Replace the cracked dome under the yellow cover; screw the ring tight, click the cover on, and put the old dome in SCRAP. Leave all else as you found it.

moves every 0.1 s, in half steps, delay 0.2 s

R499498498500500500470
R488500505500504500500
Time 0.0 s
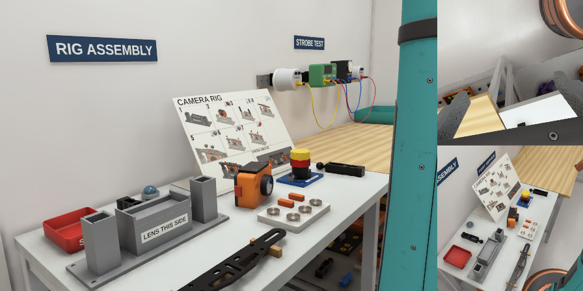C512 R646520433500600500423500436110

R470504516500510500500
R443510535500520500500
R419516553500528500500
R399522566502534501500
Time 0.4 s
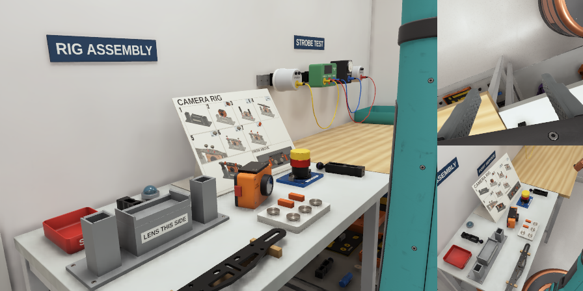C512 R643520434500600500421500438080

R389524571502538501500
R384524574502540501500
R383522576502542501500
R383524577502542501500
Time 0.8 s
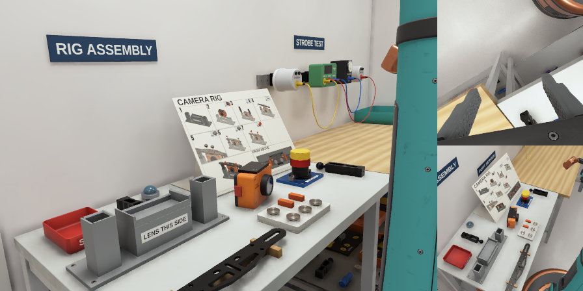C512 R626524446500600500410500456080

R381524577502542501500
R381524577502540501500
R381524577502540501500
R383526576501540502500
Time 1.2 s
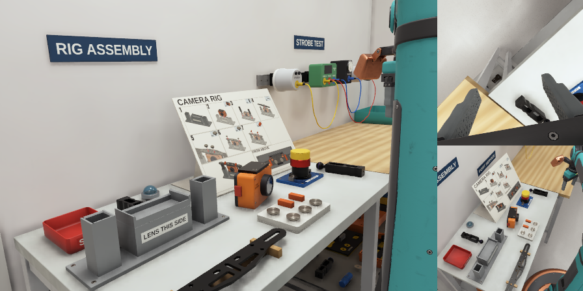C512 R607529459500600500403500478080

R383528576501540502500
R383528576501540502500
R383530576502540501500
R383532576500542500500
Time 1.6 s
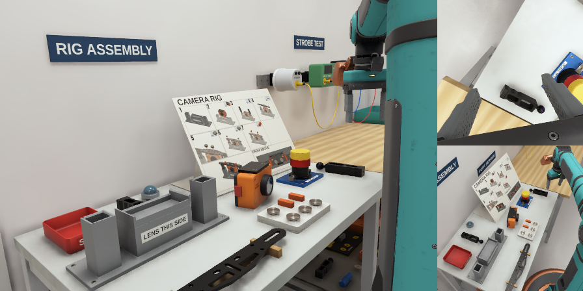C512 R589533471500600500400500500080

R383532576500542500500
R386536574500540500500
R391540572502538501500
R406542562502534501500
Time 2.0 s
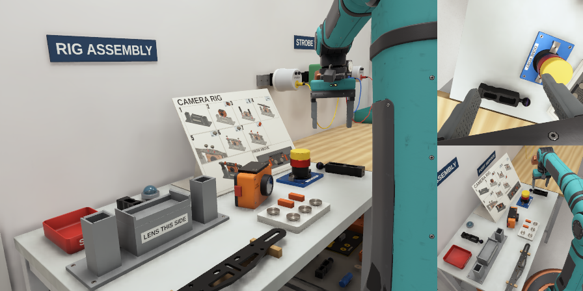C512 R573538482500600499402501520080

R427538547501528502500
R453528530501520502500
R475516513
hold
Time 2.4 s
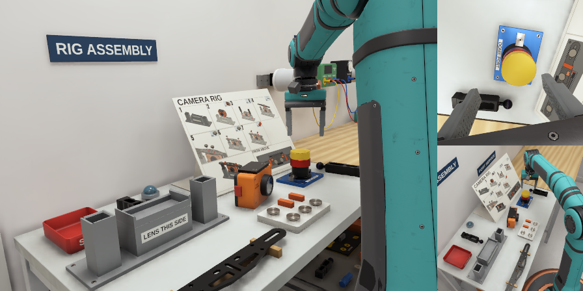C512 R558545492500600500408500538080

hold
R499498498
hold
hold
hold
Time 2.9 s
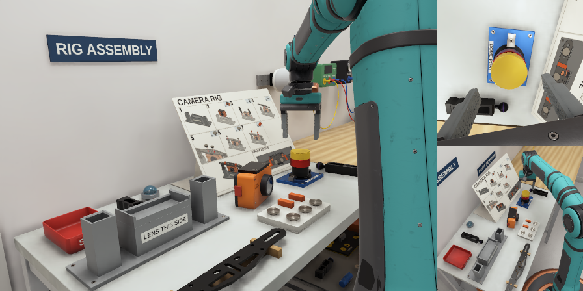C512 R557546493500600500408500540080

hold
R499494496
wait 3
R501500496
R498514493
R497534489
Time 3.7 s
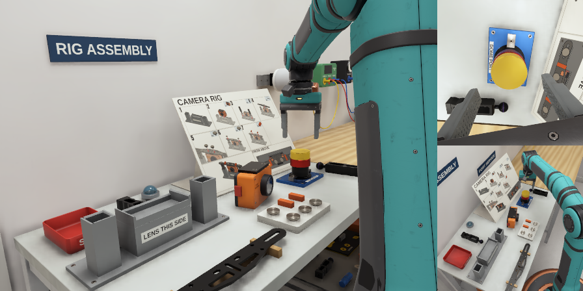C512 R557546492500600500408500540080

R497552489
R497564491
R498558493
R499544496
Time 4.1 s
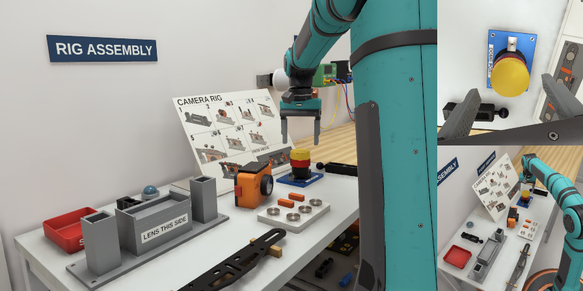C512 R556552491500600500408500540080

R499524496
R501510498
hold
R501498498500500500460
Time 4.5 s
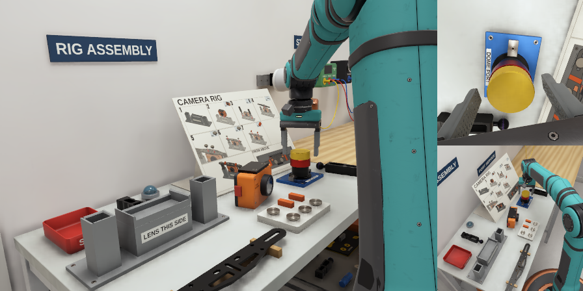C512 R556559491500600500408500540080

R499498498500500500460
R499498498500500500460
R501498496500500500490
R501498496500500500490
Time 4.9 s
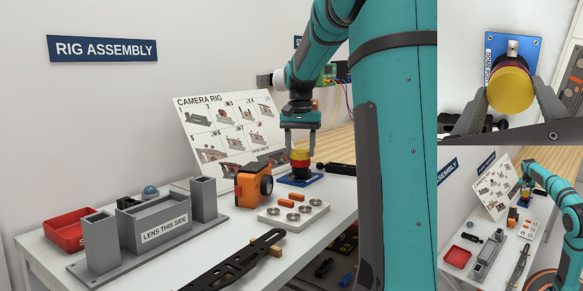C512 R556559491500600500408500540056

R501498496500500500490
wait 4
R501486496
R501474496500502500500
R506456495501508498500
R513448491501522498500
R544452478500552500500
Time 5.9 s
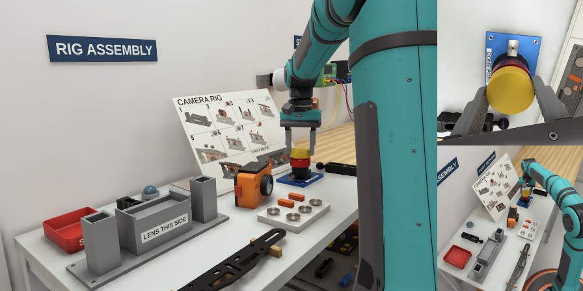C512 R556556491500600500409500541056

R578462463500584500500
R607490451500610500500
R614522447500624500500
R602564451501630498500
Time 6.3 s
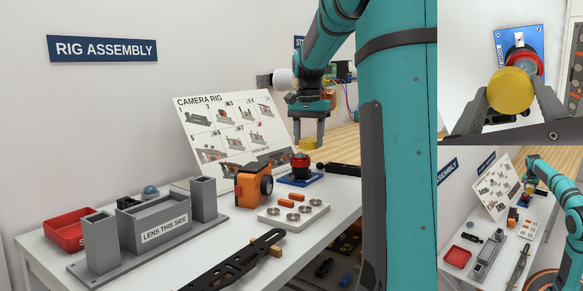C512 R564551488499600500424500565056

R583596460499630498500
R554612472499608498500
R530612484498582499500
R512590493500548500500
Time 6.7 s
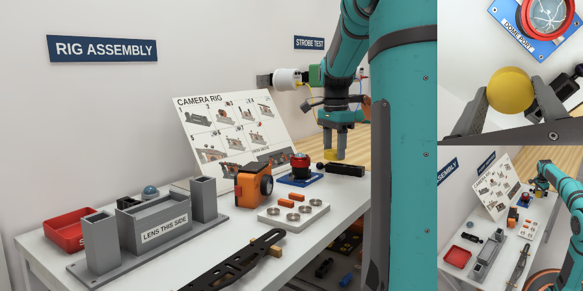C512 R580563480500600500491500600056

R504564495
R501536496
hold
hold
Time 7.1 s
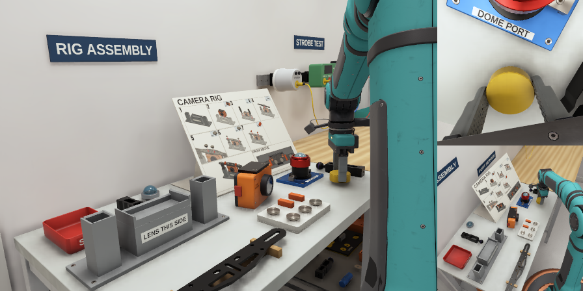C512 R582575480500600500512500599056

hold
hold
R501498498500502500519
hold
hold
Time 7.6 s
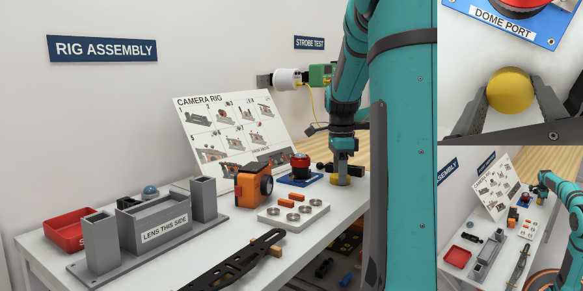C512 R582576480500600500512500599056

hold
R499484498
R499464498
R491438502500516500500
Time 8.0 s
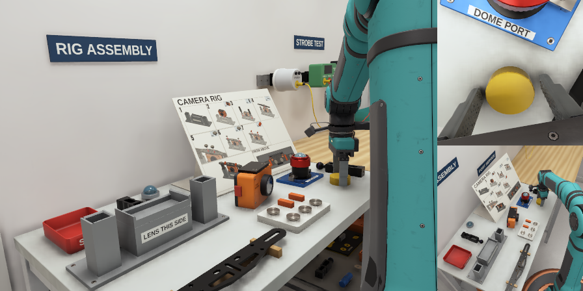C512 R582576480500600500513500599075

R477414508500548500500
R457400518500582500500
R434398526500608500500
R414408535500622500500
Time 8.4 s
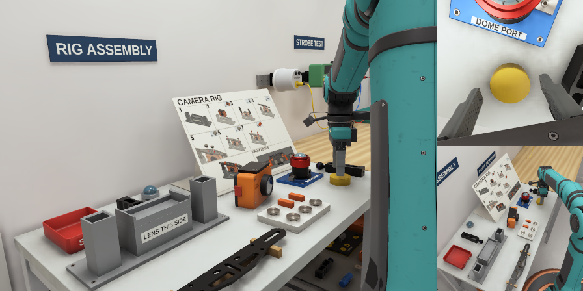C512 R580567481500600500526500597075

R400422541500628500500
R397448542500624500500
R409484539499612502500
R431524527499588502500
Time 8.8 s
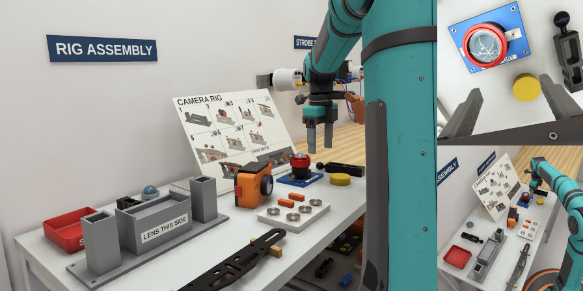C512 R567553486501600500579499561075

R460558515501558502500
R482572505
R494564500502512501500
R499546498500504500500
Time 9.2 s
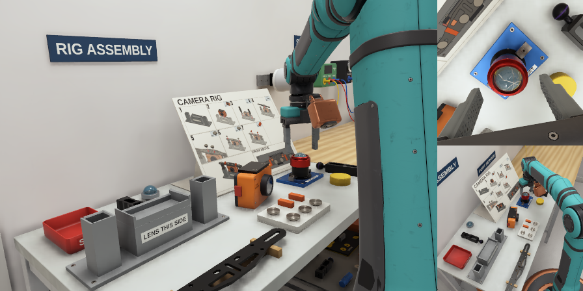C512 R557557491501600500598500519075

R499526498
R499512498500500500460
R499504498500500500460
R499498498500500500460
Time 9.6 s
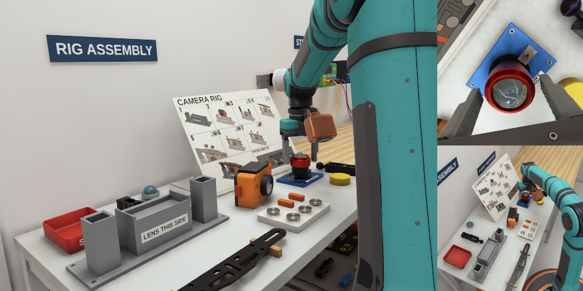C512 R556565491500600500599500515071

R499498498500500500490
R499498498500500500490
R499498498500500500490
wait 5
R501496498500488500500
R501496498500474500500
R501496498500452500500
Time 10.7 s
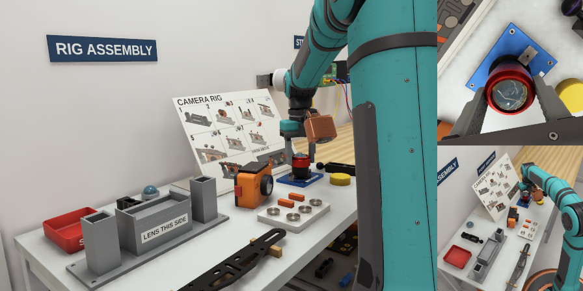C512 R556565491501600500599500515058

R501494498500430500500
R499494498500402500500
R499494498500378500500
R499494498500364500500
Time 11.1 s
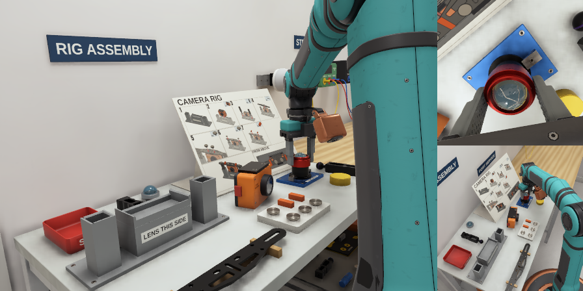C512 R556565491501600500588500548058

R499492498500356500500
R499492498500354500500
R499490498500352500500
R497490497500352500500
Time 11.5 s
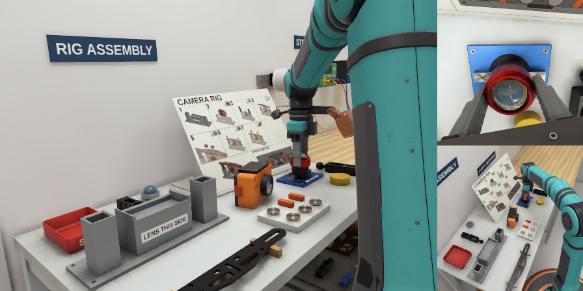C512 R557565491501600500531500595058

R497490495500352500500
R497490495500352500500
R497490495499352502500
R498490493498352501500
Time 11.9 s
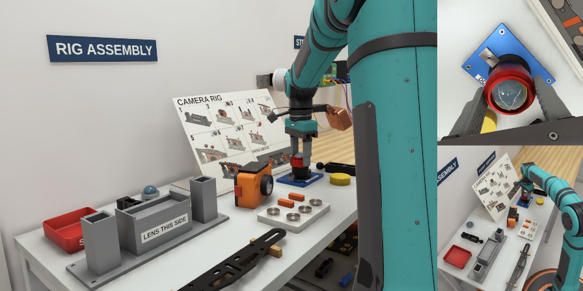C512 R557565491501600500462500593058

R498490493498352499500
R500490494498354499500
R500490494500358500500
R499490496500370500500
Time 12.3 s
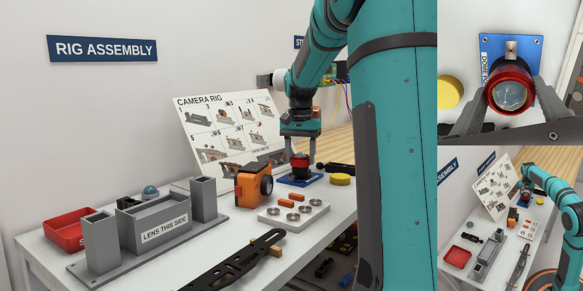C512 R556565491500600500404500527058

R499490496500406500500
hold
hold
hold
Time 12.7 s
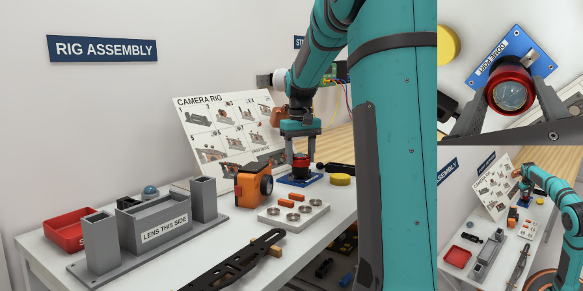C512 R556565491500600500405500470058

hold
hold
R499490496500522500512
R501490496500550500500
R501490496500588500500
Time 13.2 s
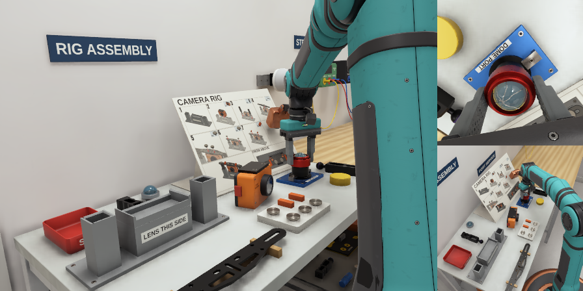C512 R556565491500600500406500467058

R501498498500616500500
R501502498500636500500
R499500498500644500500
R499498498500648500500
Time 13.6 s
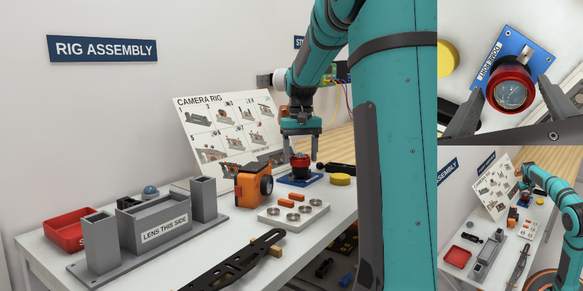C512 R556564491500600500401500513070

R499498498500648500500
R501500498500648500500
R501500498500648500500
R501500498500648500500
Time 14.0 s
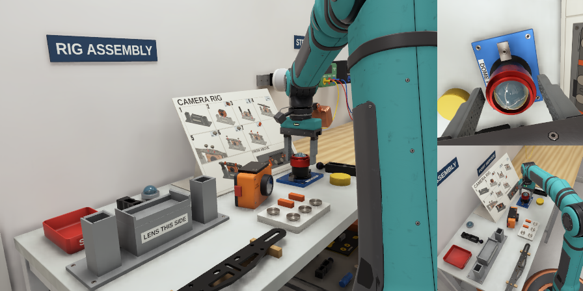C512 R556564491500600500440499580070

R499498498500648500500
R499498498500648500500
R499498498500648500500
R501498498500648500500
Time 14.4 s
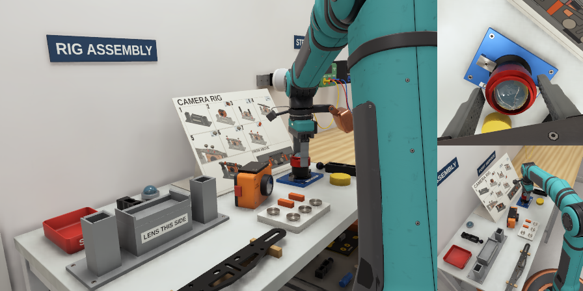C512 R556565491500600501517499599070

R501500498499646502500
R501500498499636502500
R501498498499614502460
R501498498500564500460
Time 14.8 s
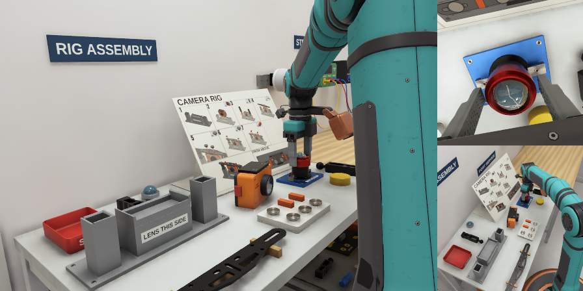C512 R556565491500600501577499564070

R499496498500508500460
R501496498500444500490
R501496498500396500490
R501496498500368500490
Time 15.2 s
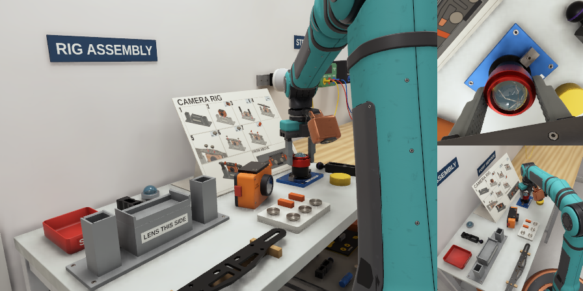C512 R556565491500600500597500524058

R499494498500356500500
R499494498500352500500
R499494498500350500500
R499492498500350500500
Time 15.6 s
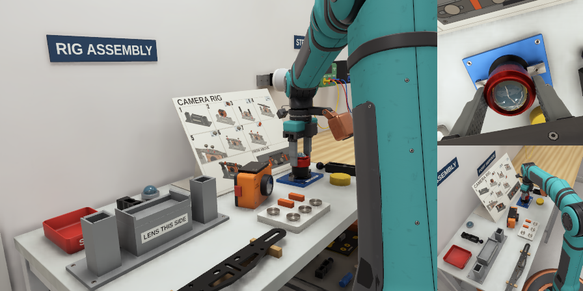C512 R556565491500600500558500582058

R499492496501352498500
R499492496501352498500
R499490496500350500500
R499490496500350500500
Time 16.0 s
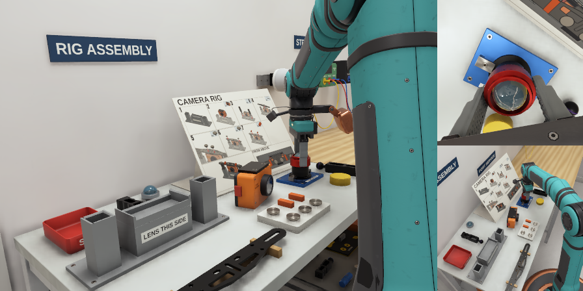C512 R557565491500600500480500598058

R499490496500350500500
R500490494500350500500
R500490494500352500500
R500490494500360500500
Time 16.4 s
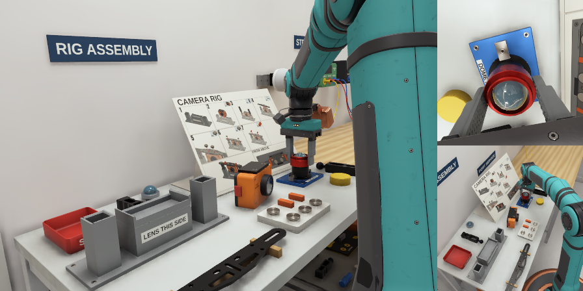C512 R556565492500600500415500553058

R500492494500376500500
R500492494498412499500
hold
hold
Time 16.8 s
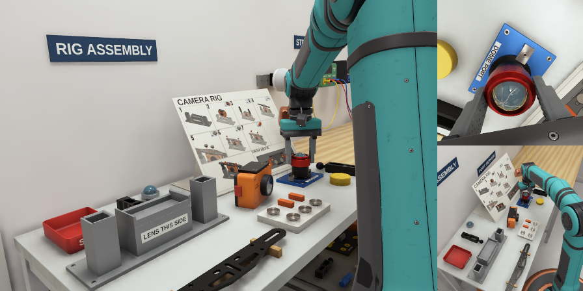C512 R556565491499600500401500488058

hold
hold
hold
R502492494500522500512
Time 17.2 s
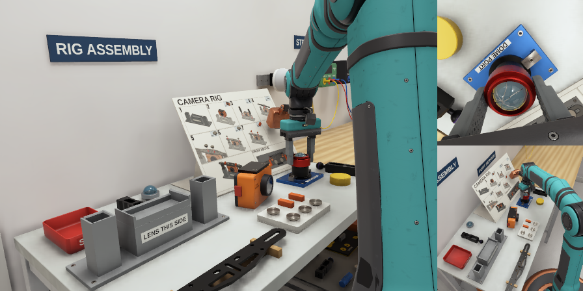C512 R556565491499600500406500467058

R502492494500548500500
R501492496500588500500
R499498498500616500500
R498500499498636499500
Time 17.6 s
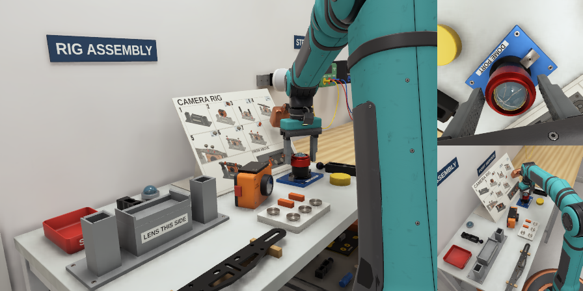C512 R556564491499600500402499480070

R499498498498644499500
R501498498500648500500
R501498498501648498500
R501498498501648498500
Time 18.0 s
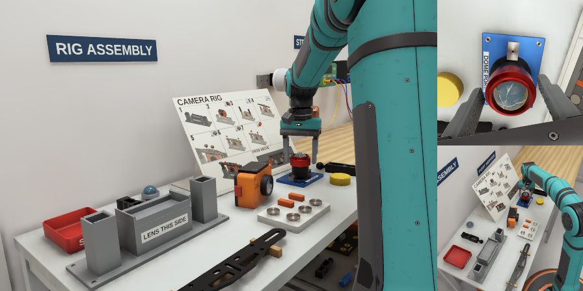C512 R556564491499600500419500558070

R499498498500648500500
R499498498500648500500
R499498498500648500500
R501498498500648500500
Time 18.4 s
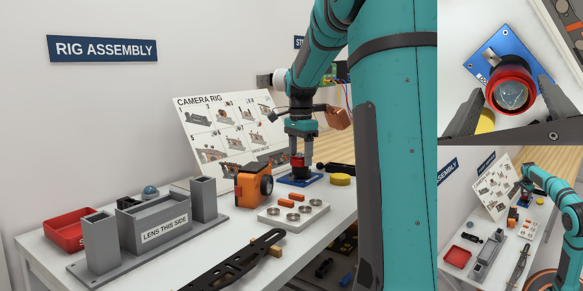C512 R556565491500600500486500599070

R501498498500648500500
R501498498500650500500
R499498498500646500500
R499498498499636502500
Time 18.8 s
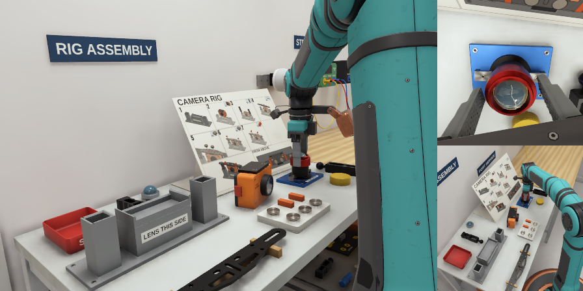C512 R556565491500600501563499578070

R499498498499614502460
R501498498499564502460
R501496498500508500460
R501496498500444500490
